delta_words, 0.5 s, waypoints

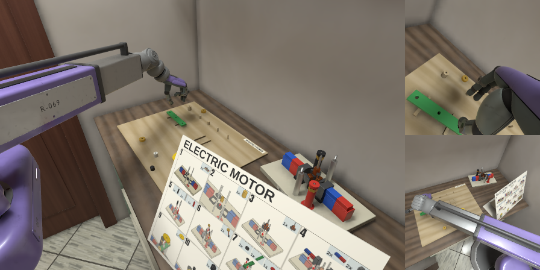R -124 462 945, 1 100 -1, 83 0 55, 40, tips 15 20 122, 24 75 123, 6 75 123, -9 32 78, -18 32 70. Base. Camera 584, -2 57 82, 100 3 0

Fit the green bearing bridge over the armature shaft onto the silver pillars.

R left 15 down 65 away 18 tipaway 0 close 1t500499500i500500500m500500500r500499499l500500501 B500500500
